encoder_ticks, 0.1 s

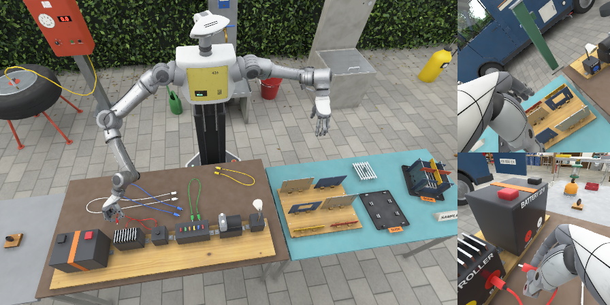R joints 24 61 -51 85 15 -55 142, 669 -546 893, 50 19 -85, 22 -97 -9, 0, tips 18 38 122, 19 61 123, 7 48 67, -11 47 60. L joints -9 73 37 134 76 -90 30, 441 510 1244, 0 0 -100, -100 0 0, 104, tips 9 10 133, 25 -112 135, 6 -113 135, -11 -113 131. Torso joints 865. Base. Camera 1232 -34 2114, -61 8 -79, 13 99 1
2315,2743,1468,3015,2216,1426,3659,0,18,38,122,19,61,123,7,48,67,-11,47,60,1942,2873,2465,3575,2908,1025,2394,104,9,10,133,25,-112,135,6,-113,135,-11,-113,131,865,0,0,2048

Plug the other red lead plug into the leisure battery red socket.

2328,2731,1480,2934,2248,1428,3672,0,22,66,107,25,36,106,7,48,67,-11,48,59,1941,2872,2465,3576,2907,1025,2394,104,9,10,133,25,-112,135,6,-113,135,-11,-113,131,865,0,0,2048
